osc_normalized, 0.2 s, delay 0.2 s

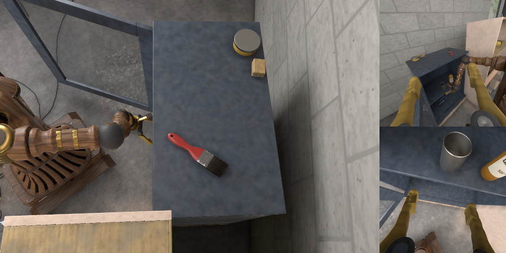R 496 -347 90, 43 -36 -83, -64 -76 0, 100. L 401 109 726, 25 -96 -12, -95 -27 14, 100. Camera 262 -775 1492, 27 22 -94, 76 -64 7

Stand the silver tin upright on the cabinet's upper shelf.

[-0.001, 0.000, 0.003, 0.000, 0.000, 0.000, -1.00, 0.000, 0.000, 0.000, 0.000, 0.000, 0.000, -1.00]
